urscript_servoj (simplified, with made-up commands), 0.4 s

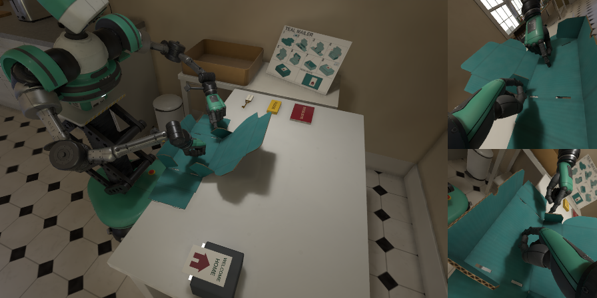R joints 61 28 -50 83 72 -78 -54, 554 -72 771, 11 -12 -99, -1 99 -13, 0, tips 33 78 94, 29 110 121, 5 41 64, -9 38 58, -22 38 55. L joints 45 58 -47 106 75 -39 -16, 547 159 790, 18 -18 -97, -65 71 -25, 0, tips 33 -78 94, 29 -110 122, 5 -40 64, -10 -38 59, -22 -37 54. Torso joints 186. Base. Camera 924 -643 1476, -28 67 -69, 92 39 1
right: servoj([1.0567, 0.4847, -0.8763, 1.4470, 1.2634, -1.3558, -0.9502])
right: rq_move(255)
right: set_thumb([0.033, 0.078, 0.094])
right: set_index([0.029, 0.110, 0.121])
right: set_middle([0.005, 0.041, 0.064])
right: set_ring([-0.009, 0.038, 0.058])
right: set_little([-0.022, 0.038, 0.055])
left: servoj([0.7888, 1.0087, -0.8123, 1.8498, 1.3040, -0.6884, -0.2819])
left: rq_move(255)
left: set_thumb([0.033, -0.078, 0.094])
left: set_index([0.029, -0.110, 0.122])
left: set_middle([0.005, -0.040, 0.064])
left: set_ring([-0.010, -0.038, 0.059])
left: set_little([-0.022, -0.037, 0.054])
set_torso([0.186])
set_base([0.000, 0.000, 0.0000])

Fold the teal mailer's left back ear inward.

right: servoj([1.0635, 0.4715, -0.9080, 1.4349, 1.2173, -1.3562, -0.9291])
right: set_thumb([0.033, 0.078, 0.095])
right: set_index([0.028, 0.112, 0.121])
right: set_ring([-0.010, 0.038, 0.059])
left: servoj([0.7453, 0.8525, -0.8278, 1.8792, 0.7615, -0.7373, 0.2125])
left: set_index([0.030, -0.114, 0.120])
left: set_ring([-0.010, -0.037, 0.059])
left: set_little([-0.022, -0.037, 0.055])
set_base([0.000, 0.000, -0.0006])
